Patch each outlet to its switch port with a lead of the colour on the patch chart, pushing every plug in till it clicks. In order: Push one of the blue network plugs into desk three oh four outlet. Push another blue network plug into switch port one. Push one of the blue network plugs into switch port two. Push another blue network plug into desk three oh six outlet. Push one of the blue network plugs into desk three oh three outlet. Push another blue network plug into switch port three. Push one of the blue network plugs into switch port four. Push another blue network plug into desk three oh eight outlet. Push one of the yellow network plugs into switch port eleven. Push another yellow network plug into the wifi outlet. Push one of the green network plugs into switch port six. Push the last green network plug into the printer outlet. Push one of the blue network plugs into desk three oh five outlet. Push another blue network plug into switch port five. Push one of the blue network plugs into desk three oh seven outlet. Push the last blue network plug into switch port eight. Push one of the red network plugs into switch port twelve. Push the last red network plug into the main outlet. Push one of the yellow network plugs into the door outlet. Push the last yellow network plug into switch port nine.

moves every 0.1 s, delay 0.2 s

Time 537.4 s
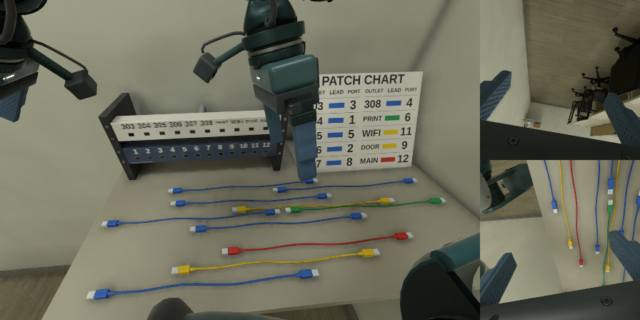C539 R520545309529595487486517598110e577488300 L413536303436577494510500400110e400487249 E483539

R514485510510501487500e489485486
R511487507508501490500e492488488
R509490505506501493500e494492491
R506493503504500495500e496495494
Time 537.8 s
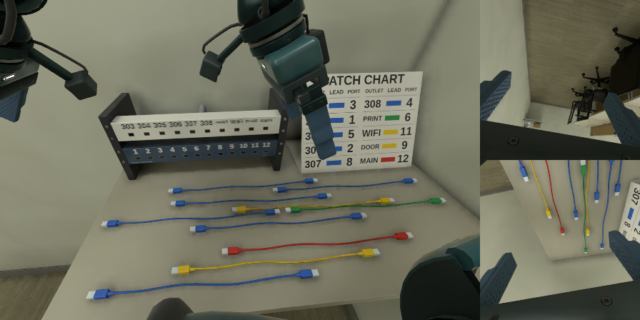C539 R527539314548588501489504599110e572482294 L413536303436577494510500400110e400487249 E483539

Re498497497
R500499501
hold
R500500500
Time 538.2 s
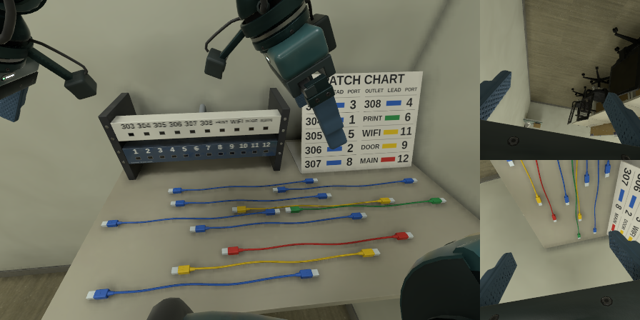C539 R528536315553585505490500599110e571480292 L413536303436577494510500400110e400487249 E483539

hold
hold
R498508501500500500495 L502507502499500500495e505497501
R496517504500500500480 L503517504499500500480e509495504
R494531507 L505530508e509501511
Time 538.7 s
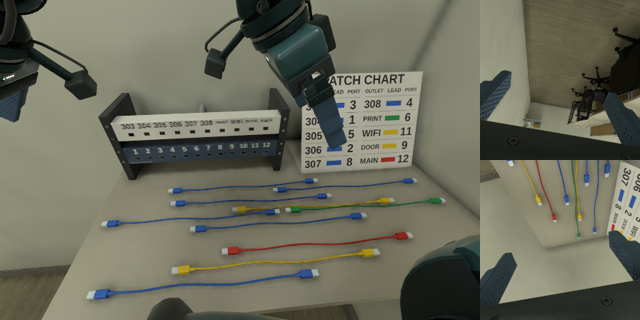C539 R528537315553585505490500599105e571480293 L413537304436577494510500400107e401487249 E483539

R491541510500500500478 L507541511500500500477e506509520
R489549511 L509550513e505516526
R488551511500500500477 L509552514500500500477e507518529
R488553511 L510552514
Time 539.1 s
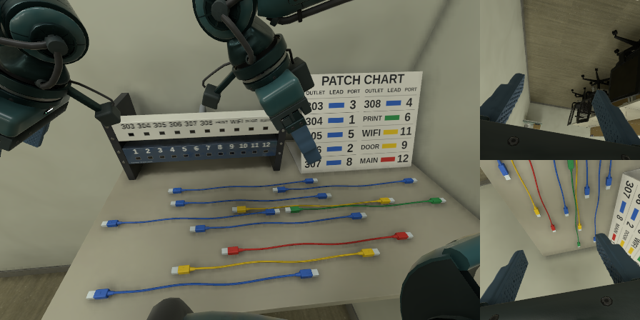C539 R525553319553585505490500600074e565484299 L416553308436576493510499400075e404490256 E483539

R488553511500500501477 L510552514501500500477
R488553512e481527526 L510552514
R488552511501500501479e482533526 L509552513500501499479
R488550511e486538526 L509550513
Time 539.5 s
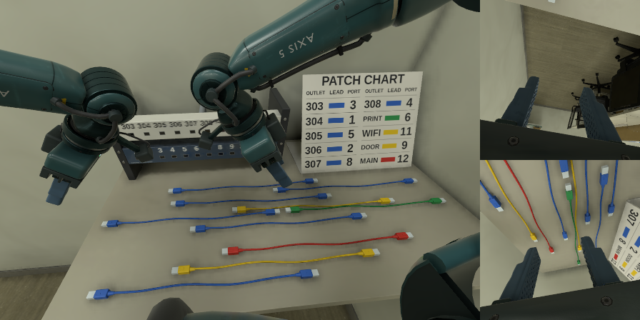C539 R520575323553585505491501600043e556494310 L420575314436576493510500401043e408500269 E483539

R489546510500499501489e488539523 L509546512500501500489
R492535508e490528516 L507535510e507525517
R495523505 L505523506e499523511
R497511502 L502511502e496515505
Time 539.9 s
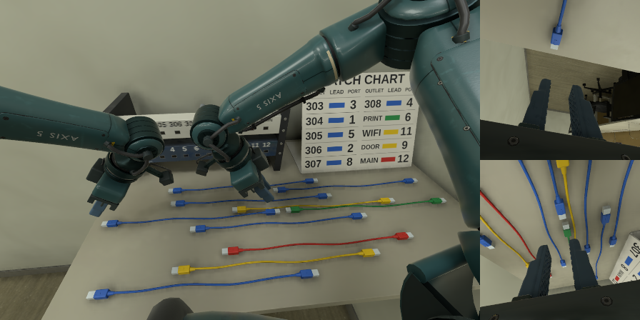C539 R515594327553585505490501600023e550508319 L423593318436576493509499400023e413511279 E483539

hold
R500500500 L500500500
hold
R500500500500500500490
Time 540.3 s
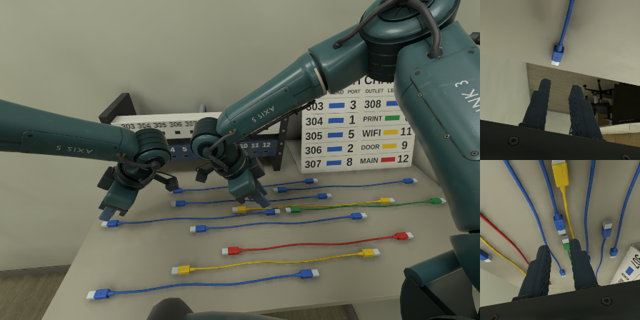C539 R515597328553585505490500600023e549510320 L424596319436576494509499400023e412515280 E483539

R499503500 L499503501
R499506499 L498506501
R498512499e499512505 L495511502
R497516499e500520508 L494515503
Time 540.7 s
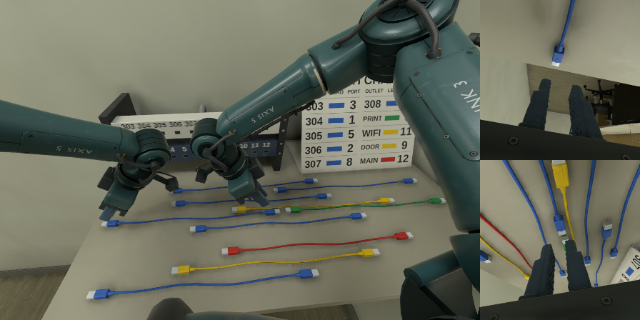C539 R514598328553585505490500600013e548511320 L424598319436577494509499400023e412516280 E483539

R496518499500501500500e498520507 L493518503e494515503
R496518499 L494517503e491519502
R497517499 L495516502e492516501
R498516499 L496516502501501500500
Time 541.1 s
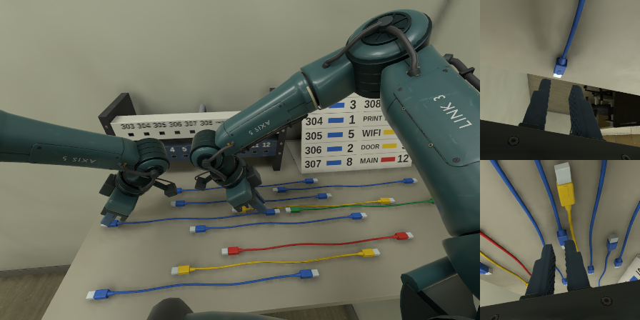C539 R513605328553585505491500600013e547518323 L421604321436577494509499400023e410521281 E483539

R499513500 L498513501
R500510500 L500510500
R500506500 L500506500
R500505500
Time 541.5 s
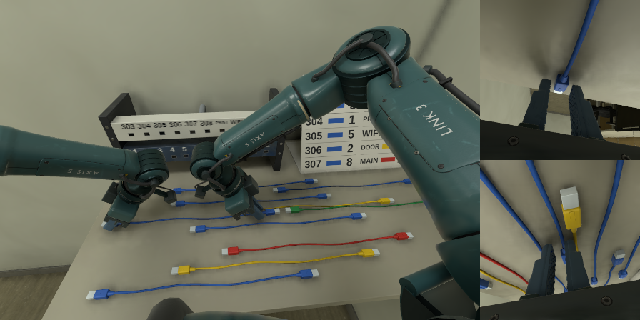C539 R512610328553585505491500600013e545521324 L420610321436577495508500400023e409525282 E483539

hold
R500505500500500501509 L500501500
hold
hold
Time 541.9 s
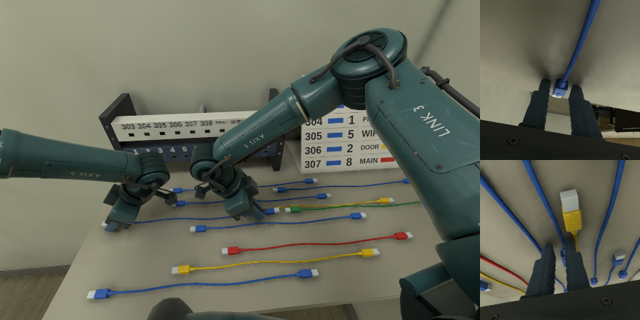C539 R512610328553585505491499600015e545522324 L420610321436577495508500400023e409526283 E483539

hold
hold
R502503500
R504503501
R508503502
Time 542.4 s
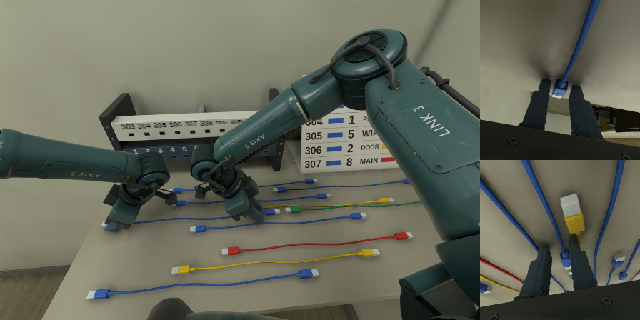C539 R512611328553585505491499600021e545522324 L420610321436577495508500400023e409526283 E483539

R512503503e512505502
R516503503e517508503
R517503503e518509503
R515503502e512503501
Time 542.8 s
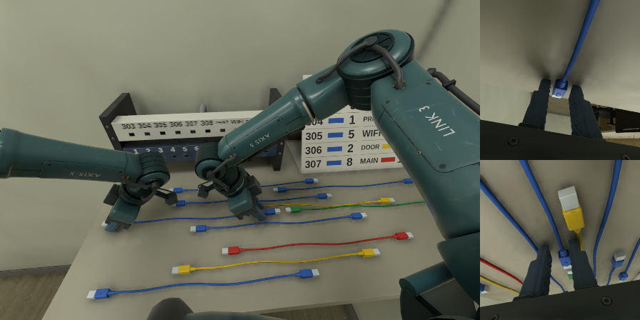C539 R515611329552585505491499600022e550523324 L420610321436577495508500400023e409526283 E483539

R513503502500500499485e507500500 L500501501500499500483
Re504500500
L500501500499500500500
hold
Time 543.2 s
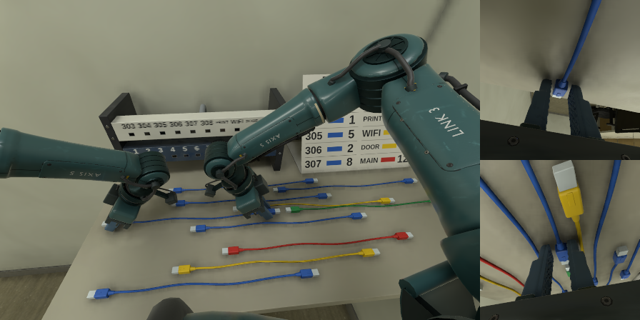C539 R519611329552585504492500600013e553523325 L420610322436577495509501400014e409526283 E483539

R503502501 L500500500
R503498501 L500496500
R502493501500499499500 L500491501
R498484502500496499500 L500485502500503500500
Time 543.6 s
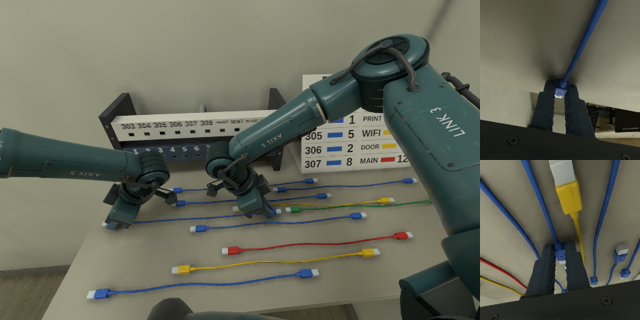C539 R519611329552585505492500600013e554523324 L420610321436577494508500400013e409526282 E483539

R493478502500493499500 L500482503500507500500
R487477504500488500500 L501484505500512500500
R483479506500484500500 L503488507500516500500
R481481507500482500500 L503490508500518500500
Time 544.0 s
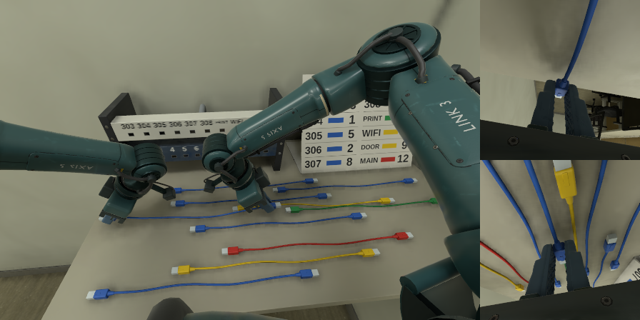C539 R517603330552585510482500598013e553519323 L420603322436577500499500400013e408521280 E483539

R480481507500481500500 L503490508500519500500
R480481507500480500500 L503490508500519500500
R480480507500480500500 L503490509500519500500
R480481507500480500500 L503491509500519499500
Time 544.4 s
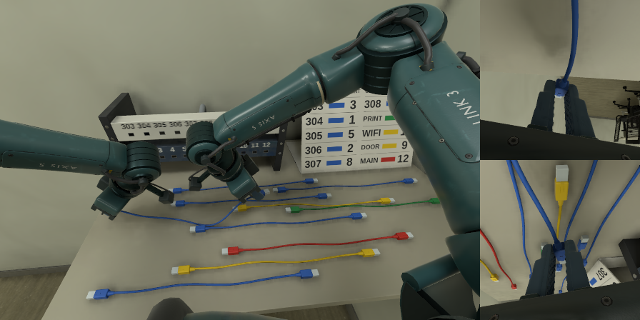C539 R509595333547585524456500590013e549514321 L421599326438577517472500404013e406516277 E483539

R480481507500481500500 L503491509500520499500e487495489
R480481507500481500500 L503491508500520500500e483501488
R480481507500481500500 L503491508500519500500e484501488
R480482507500480500500 L503491508500519500500
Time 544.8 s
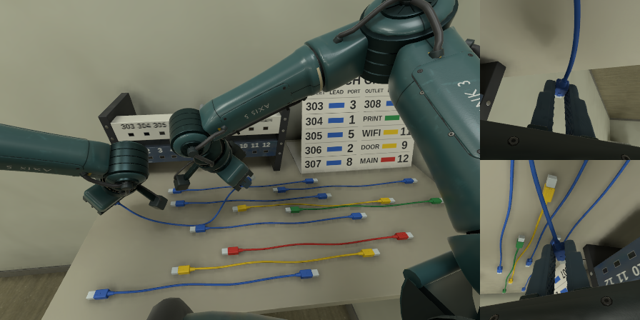C539 R500587336539585536432500574013e548510320 L423595329446577534446500416013e400514273 E483539

R479483508500480500500 L504491509500519500500
R478484508500481500500 L504492509500519500500
R477485508500481500500 L503493510500519499500
R477485508500480500500 L503493510500519499500
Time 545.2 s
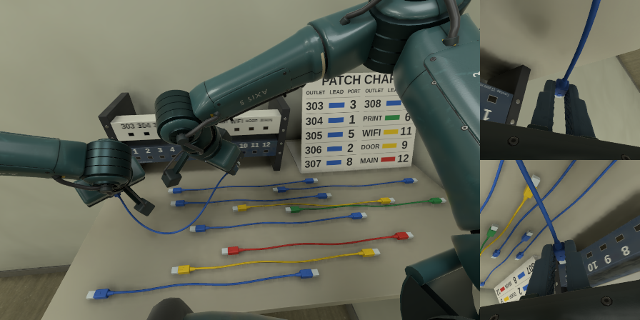C539 R492579339527585545414500552013e547507318 L424591333457576548425499433013e395513268 E483539

R477485508500480500500 L504493510500519499500e485502486
R477485508500481500500 L504493510500519500500e482509486
R477485508500481500500 L504493510500520500500
R477485508500480500500 L503494509500520500500
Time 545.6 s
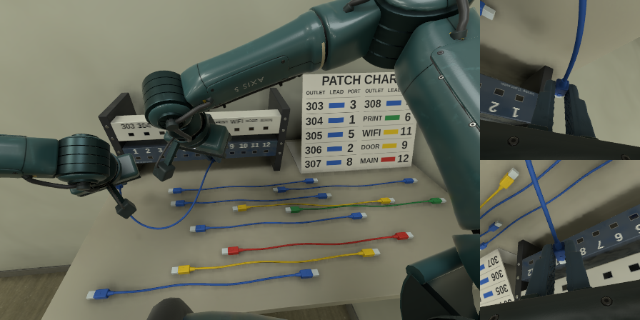C539 R482573342514585551403500526013e547505317 L426588337472577558410500456013e389514262 E483539

R478486508500481500500 L503493510500519500500
R480487507500483500500 L503497512500516500500
R484490506500486500500 L502501516500513499500
R490494504500491500500 L500508519500508499500
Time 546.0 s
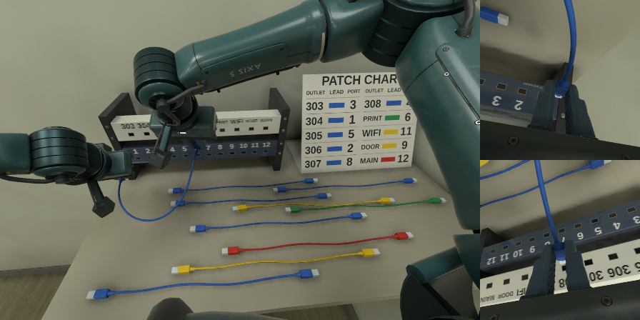C539 R473567346500585553400500499013e547505317 L427586341488577563402499482013e385515257 E483539

R495498502 L499512520500504500500
R498500501500499500500 L499512517
R500500500 L499508512
L499504506
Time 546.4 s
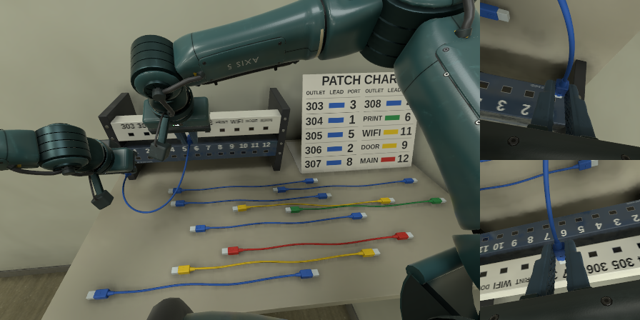C539 R470565347495585553400500490013e547505317 L427590349493577564401499490013e386518261 E483539

hold
hold
hold
L501498505500502499500
L502496510500504499500
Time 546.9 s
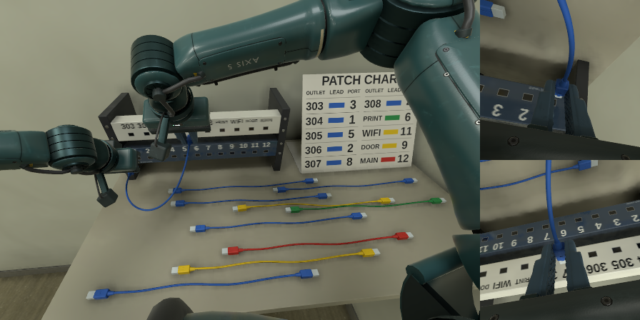C539 R470565347495585553400500490013e547505317 L427591351493577564401499490013e387519262 E483539

L501497512
L500499512
L500500510
L500500508
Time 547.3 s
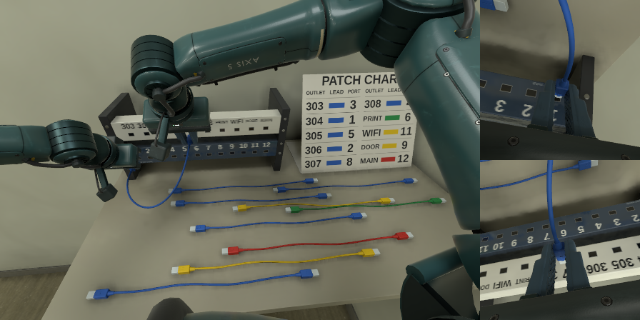C539 R470565347495585553400500490013e547505317 L427590354496577564400500493013e388519264 E483539

L499501507
L499500508
L500500509e505499505
L499500511501501500500e505499505
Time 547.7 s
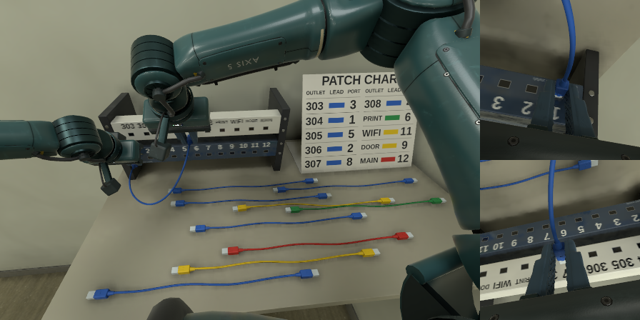C539 R470565347495585553400500490013e547505317 L427590358496577564400500493013e389520266 E483539

L499500512
L499500515
hold
hold
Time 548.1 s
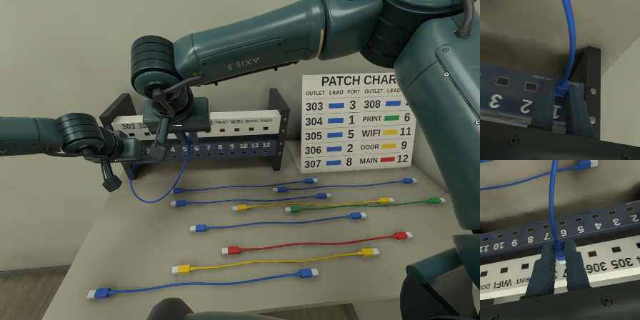C539 R470565347495585553400500490013e547505318 L427590361496577563400500494013e391520268 E483539

L500500505
L500500500
L501500499
L501500499
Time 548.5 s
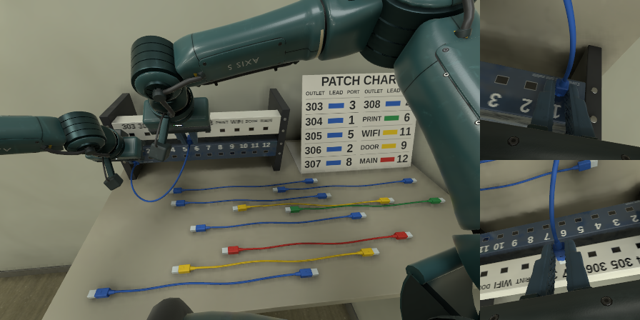C539 R470565347495585553400500490013e547505318 L427590360496577564400500493013e391520267 E483539

hold
hold
L501500499500500499510
hold
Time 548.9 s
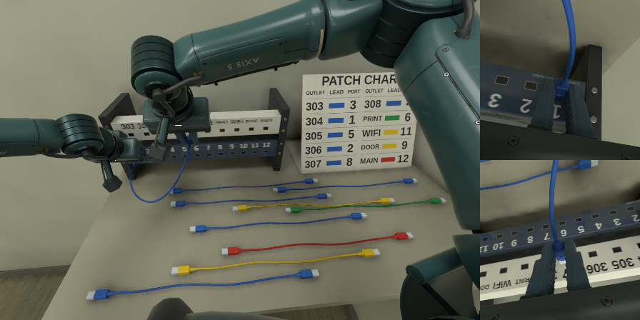C539 R470565347495585553400500490013e547505317 L427590360496576564400500494013e390520266 E483539

hold
hold
L500499500
L500496497
R499500500 L500492492
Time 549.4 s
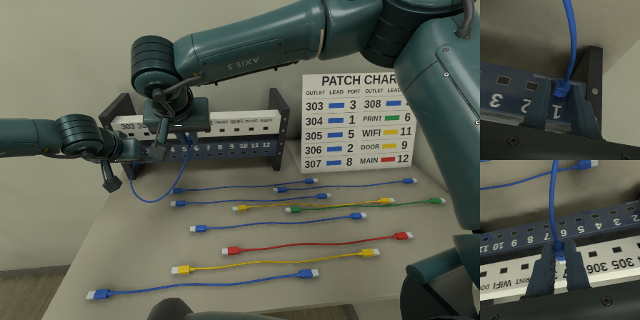C539 R470565347495585553400500490013e547505317 L427590360497576564400501494023e390520266 E483539

R492500500 L499486485
R482501500 L497480479500500500505
R466503500e468503496 L490479472
R454504500500500501500e456506493 L482482468499499500506
